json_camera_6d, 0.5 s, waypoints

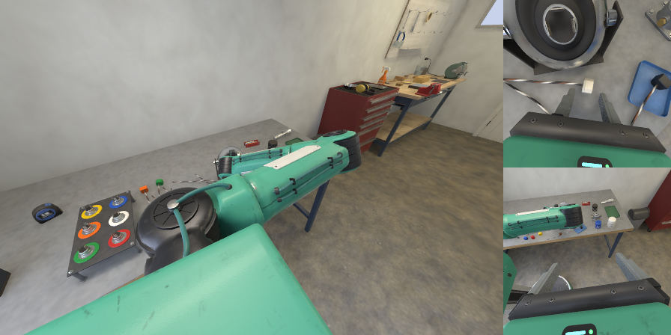R 416 10 173, -32 5 95, 86 -40 32, 110. L -66 68 828, 11 32 94, 98 12 -16, 47. Camera 617, 0 -78 -62
{"right": {"position": [0.416, 0.010, 0.173], "rotation": [-0.395, -0.915, -0.081, 0.861, -0.399, 0.315], "gripper": 0.110}, "left": {"position": [-0.066, 0.068, 0.828], "rotation": [0.163, -0.941, 0.297, 0.980, 0.121, -0.157], "gripper": 0.047}}

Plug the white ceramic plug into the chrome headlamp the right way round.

{"right": {"position": [0.416, 0.009, 0.174], "rotation": [-0.394, -0.915, -0.081, 0.861, -0.399, 0.315], "gripper": 0.110}, "left": {"position": [-0.062, 0.077, 0.859], "rotation": [0.162, -0.941, 0.298, 0.980, 0.118, -0.160], "gripper": 0.047}}
